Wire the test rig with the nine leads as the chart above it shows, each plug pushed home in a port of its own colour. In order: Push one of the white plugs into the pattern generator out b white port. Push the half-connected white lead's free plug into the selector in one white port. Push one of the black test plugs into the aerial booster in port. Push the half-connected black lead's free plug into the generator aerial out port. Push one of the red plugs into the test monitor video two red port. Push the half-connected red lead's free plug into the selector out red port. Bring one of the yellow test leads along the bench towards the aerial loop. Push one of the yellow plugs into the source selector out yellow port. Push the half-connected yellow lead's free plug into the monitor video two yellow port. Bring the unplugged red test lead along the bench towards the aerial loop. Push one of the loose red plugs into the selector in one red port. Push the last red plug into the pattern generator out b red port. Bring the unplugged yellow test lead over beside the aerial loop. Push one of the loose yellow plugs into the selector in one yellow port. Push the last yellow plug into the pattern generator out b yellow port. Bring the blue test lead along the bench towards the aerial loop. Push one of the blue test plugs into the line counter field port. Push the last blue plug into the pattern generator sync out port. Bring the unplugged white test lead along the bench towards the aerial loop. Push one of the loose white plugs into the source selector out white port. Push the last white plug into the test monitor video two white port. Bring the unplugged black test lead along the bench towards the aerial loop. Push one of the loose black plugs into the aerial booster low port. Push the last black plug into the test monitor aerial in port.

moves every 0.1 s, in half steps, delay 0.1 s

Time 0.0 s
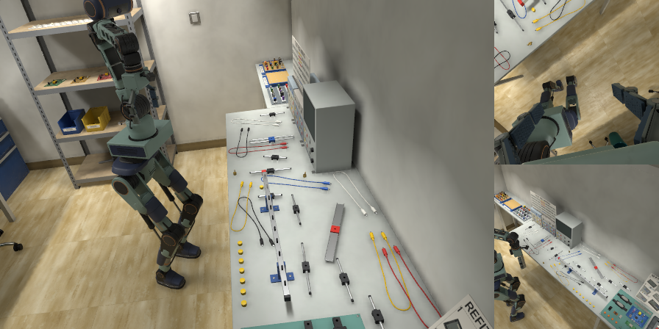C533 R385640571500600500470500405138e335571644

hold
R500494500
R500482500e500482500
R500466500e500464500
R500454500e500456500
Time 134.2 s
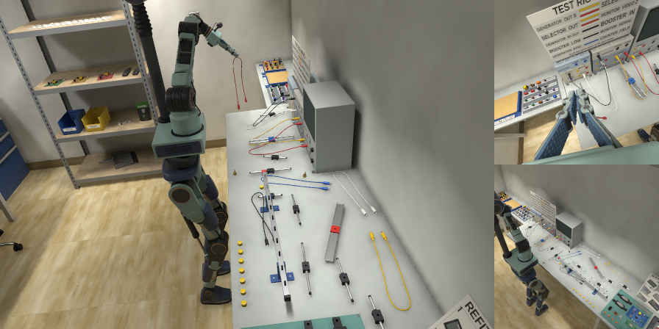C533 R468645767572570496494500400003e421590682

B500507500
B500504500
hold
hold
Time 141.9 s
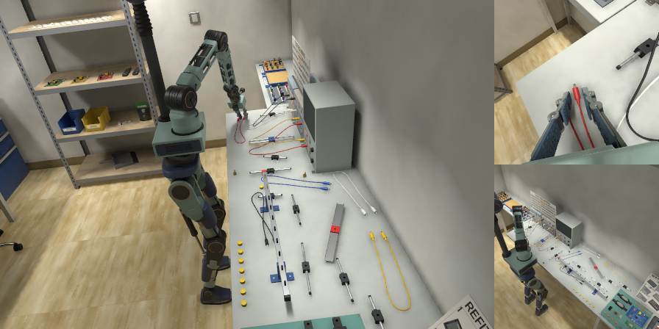C533 R469741758515587547595500470027e451603684

R500506500500500500490
R500506500500500500490
R500504500499500502475
hold
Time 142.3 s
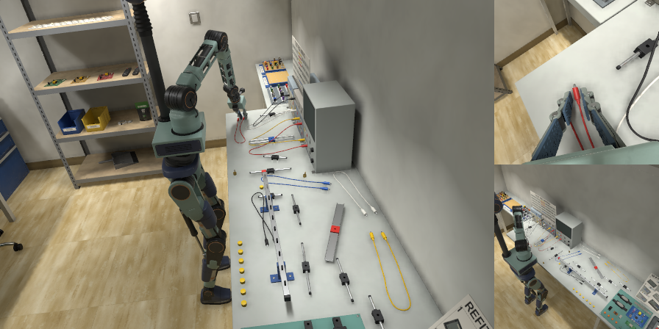C533 R469741758516586548595499470017e451603684

hold
hold
hold
hold
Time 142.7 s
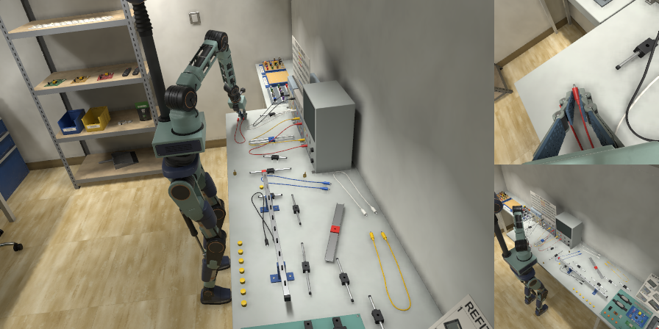C533 R469741758515587547595500469012e452603684

hold
hold
R494484493
R494464485500500500500
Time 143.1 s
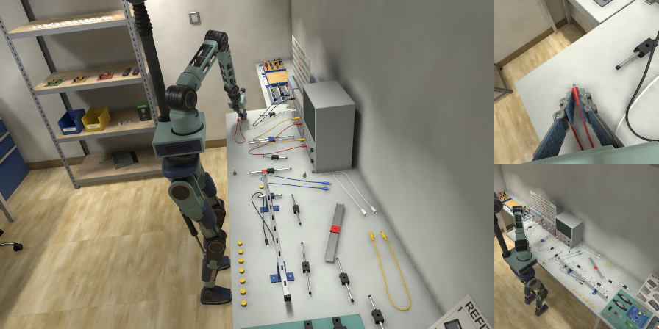C533 R469741758515587547595500470012e452603684

R502438475500504500500
R508422469500510500500
R526408464500522500500
R541404460498532501500
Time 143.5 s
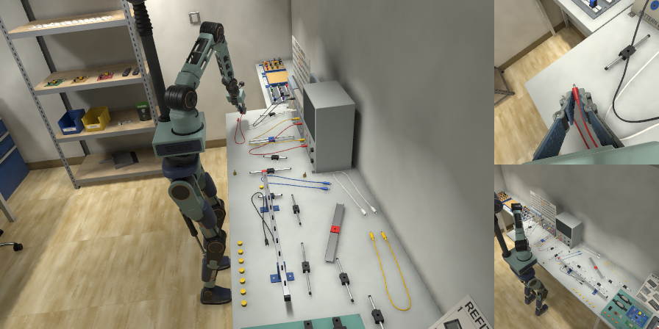C533 R470726752518587547593500464012e448592678

R555400459498540501500
R559400458498544499500
R563402457499546498500
R565406456499546498500
